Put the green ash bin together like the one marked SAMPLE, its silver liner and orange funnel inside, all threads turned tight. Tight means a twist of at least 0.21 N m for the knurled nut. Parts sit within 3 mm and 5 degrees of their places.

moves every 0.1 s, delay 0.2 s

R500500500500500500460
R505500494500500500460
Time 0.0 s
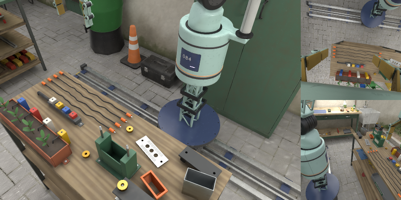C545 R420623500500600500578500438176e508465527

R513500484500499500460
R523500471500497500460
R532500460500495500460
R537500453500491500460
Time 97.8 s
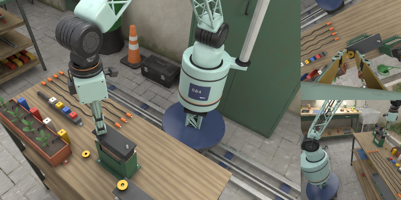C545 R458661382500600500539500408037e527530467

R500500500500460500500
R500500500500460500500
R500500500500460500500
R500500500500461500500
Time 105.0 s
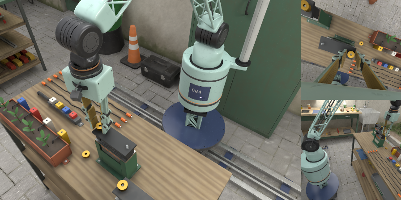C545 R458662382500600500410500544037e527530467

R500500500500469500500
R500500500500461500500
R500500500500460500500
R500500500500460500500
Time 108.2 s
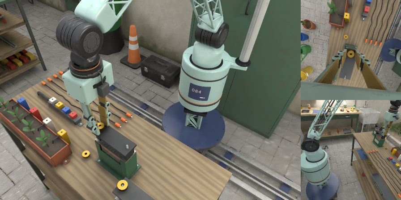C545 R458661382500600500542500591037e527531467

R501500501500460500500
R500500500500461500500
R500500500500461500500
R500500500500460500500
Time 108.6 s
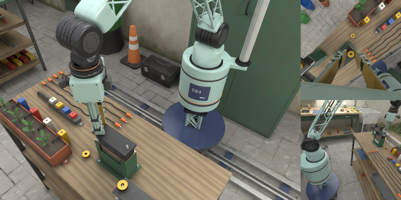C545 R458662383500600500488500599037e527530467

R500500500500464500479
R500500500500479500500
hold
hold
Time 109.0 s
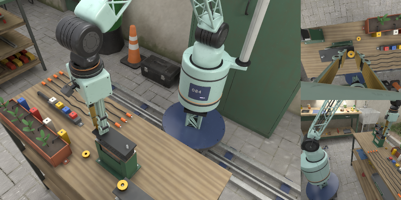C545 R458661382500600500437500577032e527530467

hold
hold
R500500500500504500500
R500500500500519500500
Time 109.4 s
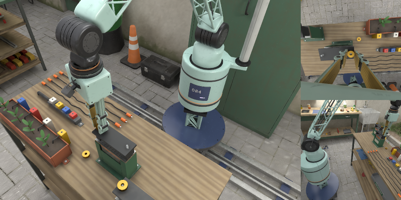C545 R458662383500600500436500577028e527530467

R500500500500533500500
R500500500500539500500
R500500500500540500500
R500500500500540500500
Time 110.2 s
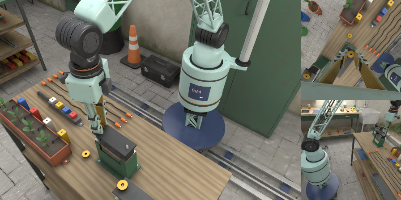C545 R458662382500600500528500596028e527531467

R500500500500540500500
R500500500500540500500
R500500500500540500500
R500500500500540500500
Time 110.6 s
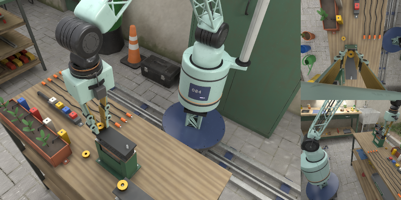C545 R458662382500600500579500562028e527531467

R501500500500540500500
R501500500500540500500
R501500500500539500500
R501500500500540500500
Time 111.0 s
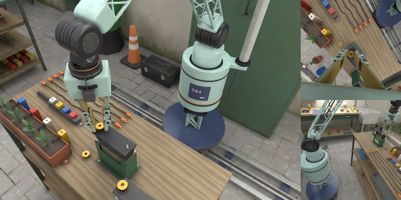C545 R458662382500600500600500496028e527531467

R501500500500540500500
R501500500500540500500
R501500500500540500500
R501500500500540500500
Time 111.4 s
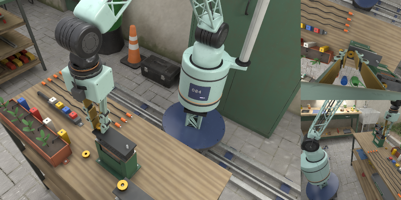C545 R458662382500600500584500445028e527531467

R501500500500539500500
R501500500500539500500
R501500500500540500500
R501500500500540500500
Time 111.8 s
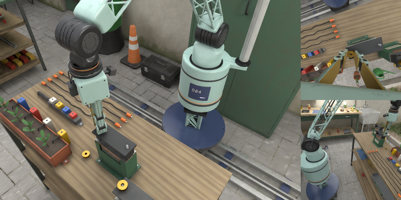C545 R458662382500600500537500407028e527531467

R501500500500540500500
R501500500500540500500
R501500500500540499500
R501500500500540499500
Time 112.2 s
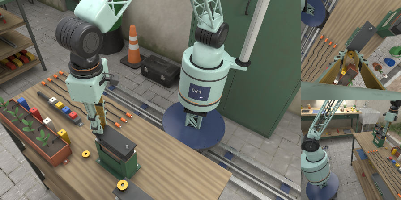C545 R458662383500600500476500403028e527531467

R501500500500540500500
R501500500500540500500
R501500500500540500500
R501500500500540500500
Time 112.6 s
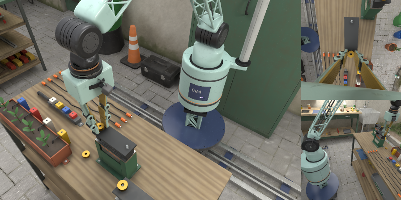C545 R458662383500600500419500441028e527531467

R501500500500540500500
R501500500499539500500
R501500500499539500500
R501500500500540500500
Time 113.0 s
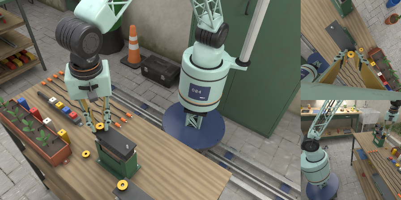C545 R458662383500600500400500492028e527531467

R501500499500534500500
R501500500500518500500
hold
hold
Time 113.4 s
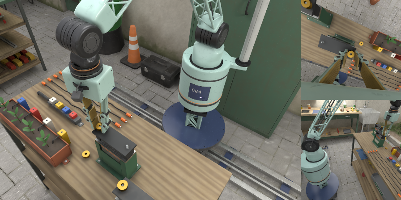C545 R458662383500600500410500544028e527531467

R500500500500499500510
R500500500500499500509
hold
hold
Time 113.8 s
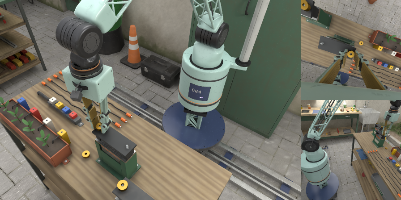C545 R458662383500600500410500544035e527531467

R500500500500499500500
R500500500500487500500
R500500500500470500500
R500500500500462500500
R500500500500461500500
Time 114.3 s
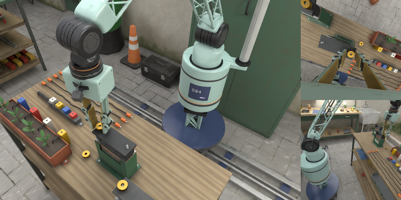C545 R458662383500600500407500537037e527530467

R500500500500461500500
R500500500500461500500
R500500500500461500500
R500500500500460500500
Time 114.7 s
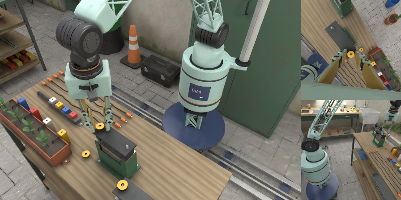C545 R458662383500600500402500478037e527530467

R500500500500460500500
R500500500501461500500
R500500500501461500500
R500500499500461500500
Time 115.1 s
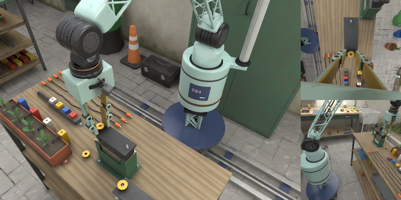C545 R458662383500600500433500426037e527530467

R500500500500461500500
R500500500500461500500
R500500500500461500500
R500500500500461500500
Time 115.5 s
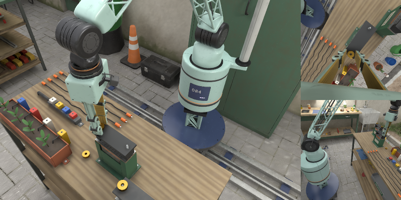C545 R458662382500600500495500400037e527531467

R500500500500461500500
R500500500500461500500
R500500500500461500500
R500500500500461500500
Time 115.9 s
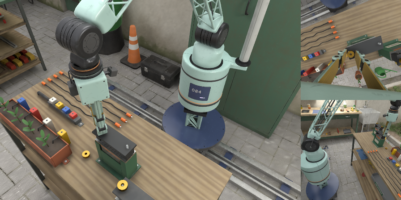C545 R458662382500600500553500415037e527531467

R500500500500464500479
R500500500500478500500
R500500500500493500500
hold
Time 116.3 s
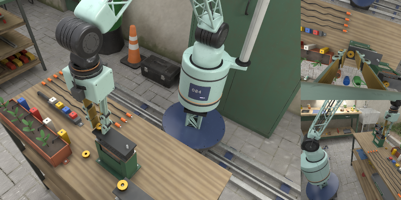C545 R458662382500600500588500452037e527531467

hold
hold
R501500500500503500500
R501500500500517500500
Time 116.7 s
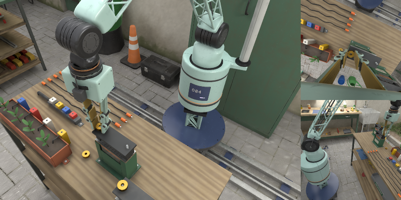C545 R458662382500600500591500458028e527531467

R501500500500533500500
R501500500500540500500
R501500500500541500500
R501500500500541500500
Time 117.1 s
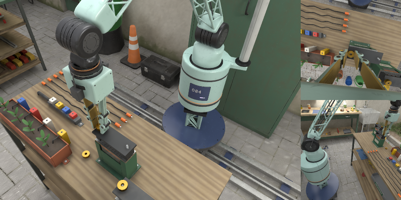C545 R458662382500600500572500431028e527531467

R501500500500541499500
R501500500500540499500
R501500500500541500500
R501500500500541500500
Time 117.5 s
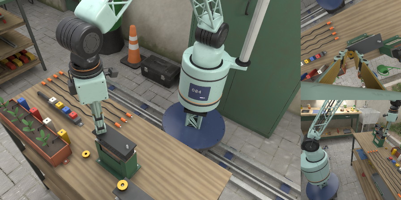C545 R458662382500600500518500402028e527531467

R501500500500541500500
R501500500500541499500
R501500500500541499500
R501500500500540500500
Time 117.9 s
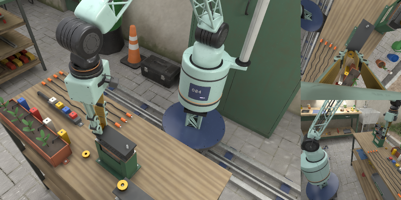C545 R458662382500600500464500407028e527531467

R501500500500538500500
R500500500500537500500
R500500501500535500500
R500500501500532500500
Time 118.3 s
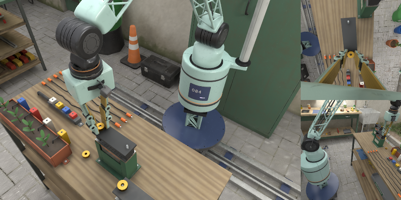C545 R458662382500600500418500442029e527531466

R501500501500529500500
R501500500500521500500
R501500500500511500500
hold
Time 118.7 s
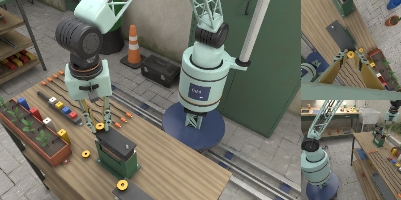C545 R458662382500600500401500486029e527531467

hold
R501499501500501499521
hold
hold
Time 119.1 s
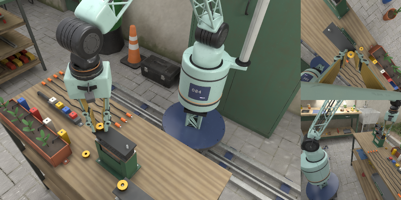C545 R458662382500600500400500495028e527531467

hold
hold
R499501499
hold
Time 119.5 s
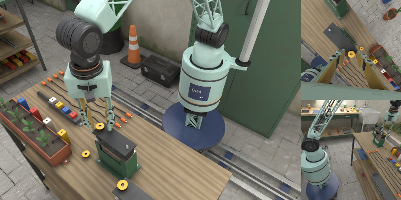C545 R459662383500600500400500496050e527531467

hold
hold
R500488500
R500476500500499500500
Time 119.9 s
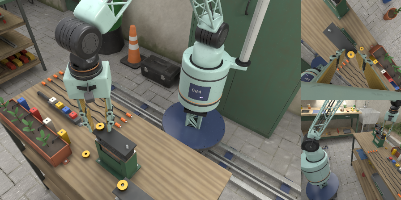C545 R458662382500600500400500496050e526531467

R498472501500491500500
R494478500500482500500
R489486500500473500500
R486492499500467500500
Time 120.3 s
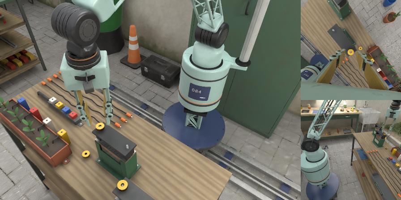C545 R458653382500600500401500486050e528529469

R485499499500465500500
R485501499500465500500
R484501499500466500500
R483502499500466500500
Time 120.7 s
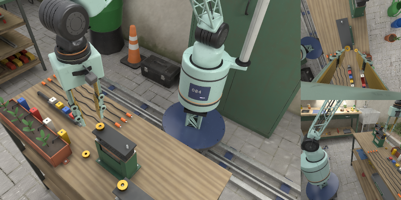C545 R451649382500600500424500435050e524531468

R484504500500465501500
R485505500500465501500
R487507499500466501500
R487509499500466501500
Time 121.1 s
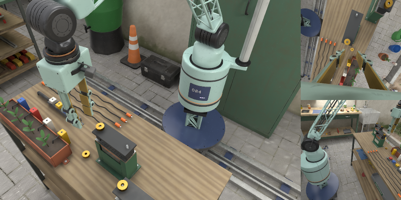C545 R444651382501600500468500405050e519534466

R488511499500465501500
R490516500500467500500
R494526500500477500500
R496538500499488501500
